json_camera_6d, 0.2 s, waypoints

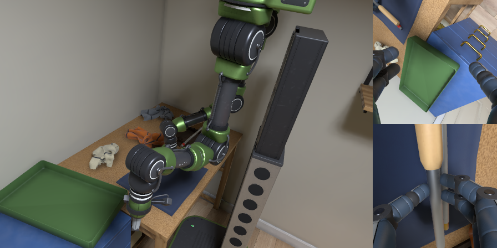R -138 209 1325, -46 62 64, -74 -67 12, 11, tips 0 -14 145, 12 14 147, -12 14 147. L -144 257 765, -18 45 87, -9 88 -47, 89, tips 0 53 146, 12 -53 147, -12 -53 147. Base. Camera 939, 13 -84 -52
{"right": {"position": [-0.138, 0.209, 1.325], "rotation": [-0.495, 0.415, -0.764, -0.737, -0.666, 0.115], "gripper": 0.011, "thumb": [0.000, -0.014, 0.145], "index": [0.012, 0.014, 0.147], "middle": [-0.012, 0.014, 0.147]}, "left": {"position": [-0.144, 0.257, 0.765], "rotation": [0.979, 0.166, 0.115, -0.093, 0.877, -0.472], "gripper": 0.089, "thumb": [0.000, 0.053, 0.146], "index": [0.012, -0.053, 0.147], "middle": [-0.012, -0.053, 0.147]}, "base": [0.000, 0.000, 0.000]}

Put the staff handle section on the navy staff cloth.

{"right": {"position": [-0.150, 0.231, 1.325], "rotation": [-0.492, 0.409, -0.768, -0.736, -0.666, 0.117], "gripper": 0.000, "thumb": [0.000, -0.001, 0.139], "index": [0.012, 0.002, 0.142], "middle": [-0.012, 0.003, 0.142]}, "left": {"position": [-0.144, 0.257, 0.765], "rotation": [0.980, 0.160, 0.119, -0.086, 0.877, -0.472], "gripper": 0.090, "thumb": [0.000, 0.054, 0.146], "index": [0.012, -0.053, 0.147], "middle": [-0.012, -0.053, 0.147]}, "base": [0.001, 0.000, 0.000]}
